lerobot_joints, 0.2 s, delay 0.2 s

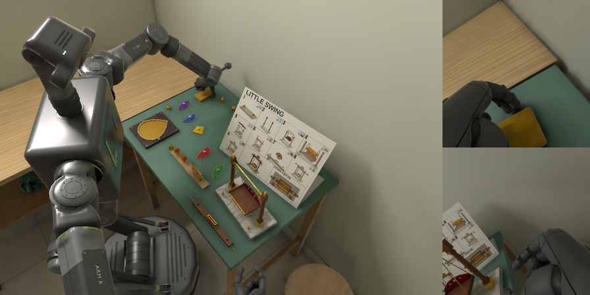R joints 77 77 -125 88 -141 -44 -71, 423 -340 149, 11 94 -31, 99 -11 2, 15, tips 15 26 124, 15 68 125, 7 44 74, -10 40 66, -22 39 60. L joints 79 60 -123 69 -115 71 -31, 403 612 21, 15 9 -99, 51 -86 0, 72, tips 15 -3 125, 24 -90 125, 6 -90 125, -10 -40 66, -21 -39 60. Torso joints 350. Base. Camera 297 -648 1110, 9 63 -77, 99 -13 0
{"right_j1.pos": 76.9, "right_j2.pos": 77.5, "right_j3.pos": -124.8, "right_j4.pos": 87.7, "right_j5.pos": -141.4, "right_j6.pos": -43.6, "right_j7.pos": -70.5, "right_grip.pos": 16, "right_thumb_x.pos": 15.3, "right_thumb_y.pos": 25.6, "right_thumb_z.pos": 124.0, "right_index_x.pos": 15.4, "right_index_y.pos": 68.2, "right_index_z.pos": 125.2, "right_middle_x.pos": 6.7, "right_middle_y.pos": 44.0, "right_middle_z.pos": 73.8, "right_ring_x.pos": -9.9, "right_ring_y.pos": 40.3, "right_ring_z.pos": 65.6, "right_little_x.pos": -21.6, "right_little_y.pos": 38.9, "right_little_z.pos": 59.6, "left_j1.pos": 79.4, "left_j2.pos": 60.3, "left_j3.pos": -122.8, "left_j4.pos": 68.5, "left_j5.pos": -114.9, "left_j6.pos": 70.6, "left_j7.pos": -30.9, "left_grip.pos": 75, "left_thumb_x.pos": 14.9, "left_thumb_y.pos": -3.0, "left_thumb_z.pos": 124.6, "left_index_x.pos": 23.8, "left_index_y.pos": -90.1, "left_index_z.pos": 125.5, "left_middle_x.pos": 6.2, "left_middle_y.pos": -90.4, "left_middle_z.pos": 125.1, "left_ring_x.pos": -9.9, "left_ring_y.pos": -40.1, "left_ring_z.pos": 66.1, "left_little_x.pos": -21.5, "left_little_y.pos": -39.2, "left_little_z.pos": 59.7, "t1.pos": 350.4, "forward.pos": 0.0, "left.pos": 0.0, "turn_left.pos": 0.0}

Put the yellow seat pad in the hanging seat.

{"right_j1.pos": 76.9, "right_j2.pos": 77.5, "right_j3.pos": -124.8, "right_j4.pos": 87.7, "right_j5.pos": -141.4, "right_j6.pos": -43.7, "right_j7.pos": -70.5, "right_grip.pos": 16, "right_thumb_x.pos": 15.2, "right_thumb_y.pos": 25.8, "right_thumb_z.pos": 124.0, "right_index_x.pos": 15.0, "right_index_y.pos": 68.4, "right_index_z.pos": 125.0, "right_middle_x.pos": 6.7, "right_middle_y.pos": 44.1, "right_middle_z.pos": 74.0, "right_ring_x.pos": -10.0, "right_ring_y.pos": 40.2, "right_ring_z.pos": 65.4, "right_little_x.pos": -21.3, "right_little_y.pos": 39.0, "right_little_z.pos": 59.7, "left_j1.pos": 78.5, "left_j2.pos": 59.6, "left_j3.pos": -122.7, "left_j4.pos": 67.3, "left_j5.pos": -114.6, "left_j6.pos": 69.8, "left_j7.pos": -31.0, "left_grip.pos": 70, "left_thumb_x.pos": 14.9, "left_thumb_y.pos": -7.1, "left_thumb_z.pos": 124.6, "left_index_x.pos": 23.8, "left_index_y.pos": -85.1, "left_index_z.pos": 125.5, "left_middle_x.pos": 6.1, "left_middle_y.pos": -85.4, "left_middle_z.pos": 125.0, "left_ring_x.pos": -9.9, "left_ring_y.pos": -40.1, "left_ring_z.pos": 66.2, "left_little_x.pos": -21.3, "left_little_y.pos": -39.2, "left_little_z.pos": 59.7, "t1.pos": 350.4, "forward.pos": 0.0, "left.pos": -0.1, "turn_left.pos": 0.0}
